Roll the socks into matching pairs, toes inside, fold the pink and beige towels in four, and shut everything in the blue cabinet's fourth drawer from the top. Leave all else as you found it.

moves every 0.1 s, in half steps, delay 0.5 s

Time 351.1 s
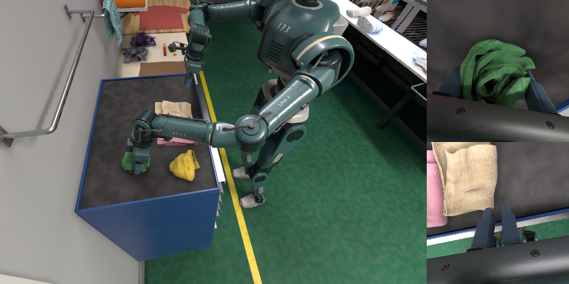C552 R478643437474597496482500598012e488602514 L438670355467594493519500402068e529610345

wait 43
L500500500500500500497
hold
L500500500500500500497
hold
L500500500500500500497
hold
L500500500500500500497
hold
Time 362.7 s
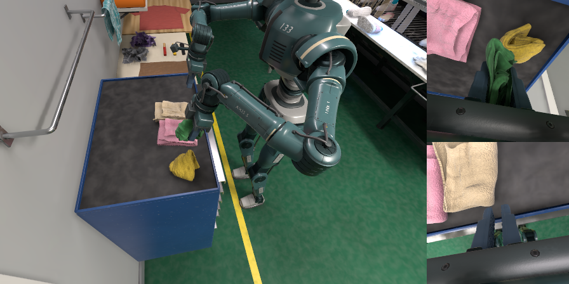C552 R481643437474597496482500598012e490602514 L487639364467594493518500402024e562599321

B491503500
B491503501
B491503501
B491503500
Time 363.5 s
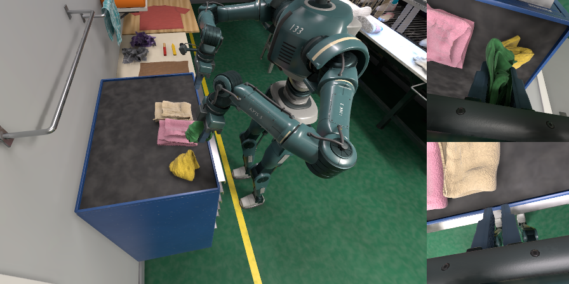C552 R489643435475597496481500598012e498602512 L495639362467594493519500402024e571599319

L500500500 B497501500
hold
B499500500
B498500500
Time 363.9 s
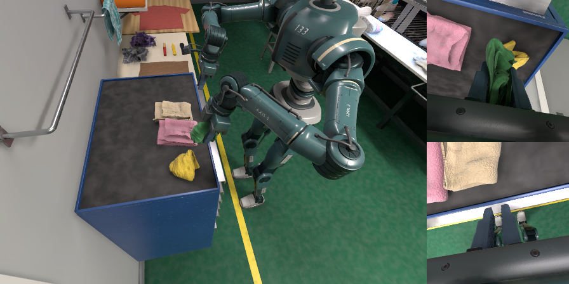C552 R492643434474597496482500598012e502602511 L499639362467594493518500402024e575599319

B497501500
B496502500
B495502500
B494502500
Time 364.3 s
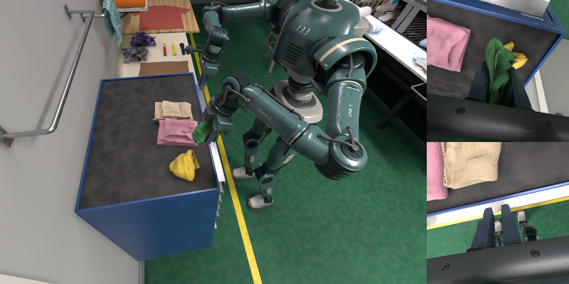C552 R493643434474597496482500598012e503602511 L500639362467594493518500402024e576599319

B493503500
B492503500
B491503500
B490503500
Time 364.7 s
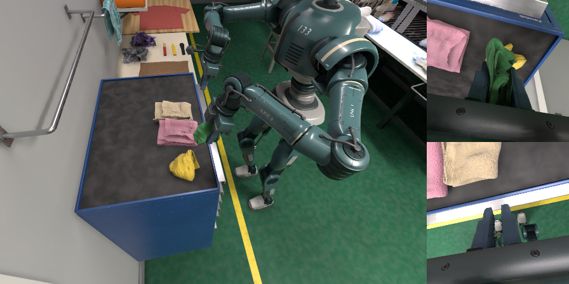C552 R495643434474597496481500598012e505602511 L501639361467594493519500402024e577599318

B490504500
B490504500
B491504500
B491503500
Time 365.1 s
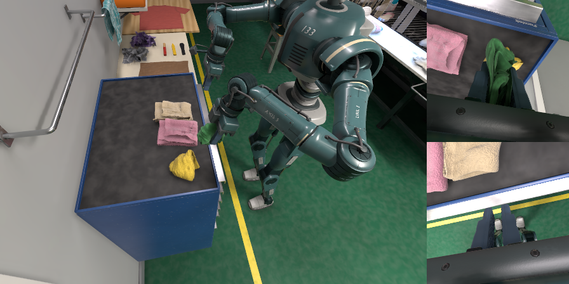C552 R498643434474597496482500598012e508602511 L505639361467594493519500402024e580599318

B492503500
B492503500
B493502500
B494502501
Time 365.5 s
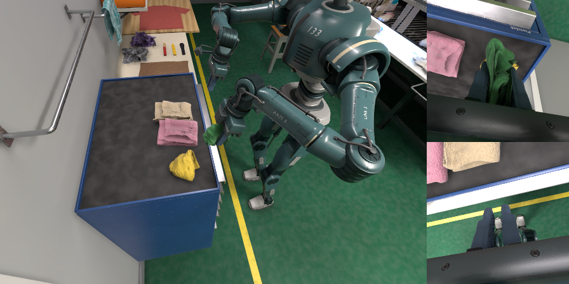C552 R503643433474597496482500598012e512602510 L509639360467594493518500402024e585599317

B496502501
B497501500
hold
hold
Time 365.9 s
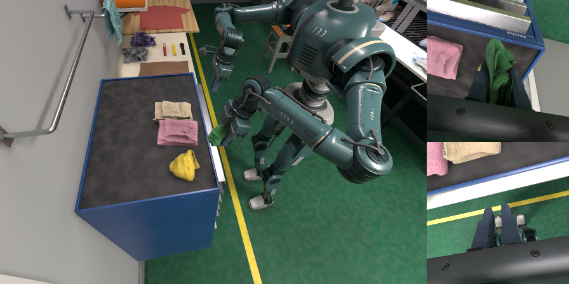C552 R507643432474597496482500598012e516602509 L513639359467594493518500402024e589599316

B499501500
B497501500
B496501500
B495502500
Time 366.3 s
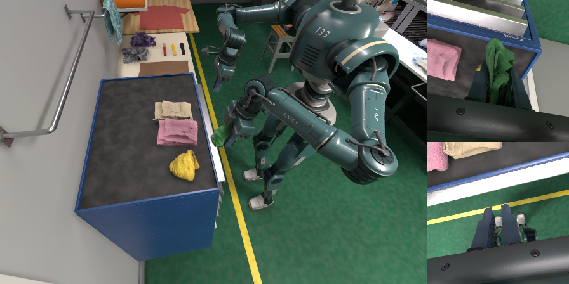C552 R508643432474597496481499598012e518602509 L515639359467594493519500402024e591599316

B494503500
B493503500
B492503500
B491503500
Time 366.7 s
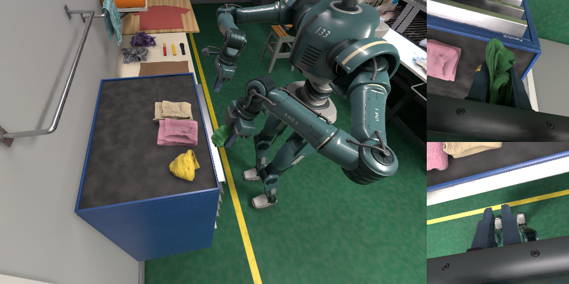C552 R509643432475597496481499598012e519602509 L516639359467594493519500402024e592599316

B490503500
B490503500
B490504500
B491504500
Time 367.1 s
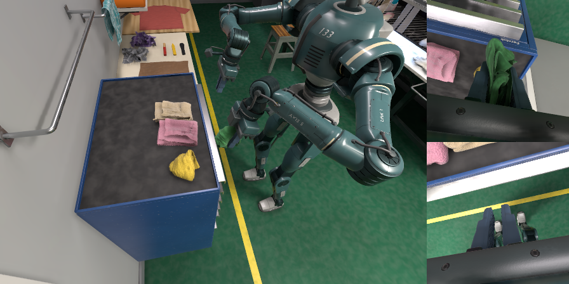C552 R512643431474597496481500598012e522602508 L519639358467594493519500402024e594599315

B492503500
B492503501
B492503501
B493502500
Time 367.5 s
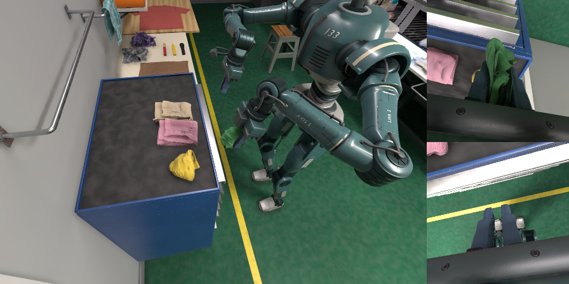C552 R517643431474597496481500598012e526602508 L523639358467594493519500402024e599599315

B495502500
B496501500
B497501500
hold
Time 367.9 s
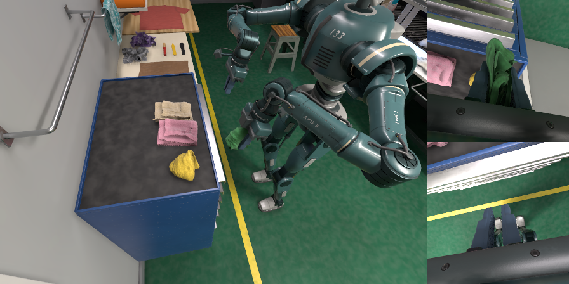C552 R521643430475597496481500598012e530602507 L527639357467594493519500402024e603599314

B499501500
B498501500
B497501500
B495501500
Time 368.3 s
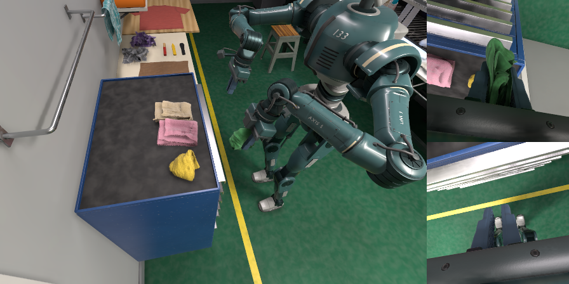C552 R523643429474597496481500598012e533602506 L529639357467594493519500402024e606599314

B493502500
B492503500
B492503500
B491503500
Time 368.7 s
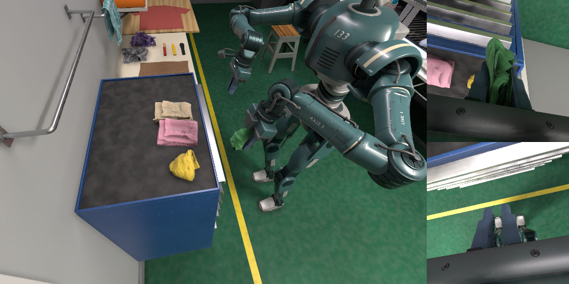C552 R524643429475597496481500598012e533602506 L530639356467594493519500402024e606599314

B491504500
B491504500
B491503500
B492503500
